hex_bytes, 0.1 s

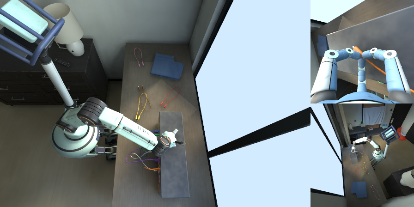R 157 952 245, 39 82 42, -55 57 -61, 5, tips 0 -12 130, 9 4 133, -10 4 133. Base. Camera 1208, 4 89 45, 100 -5 0

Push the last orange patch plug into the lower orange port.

8067E37D8800800800FFF80080080080080080080E7F97FC800800800
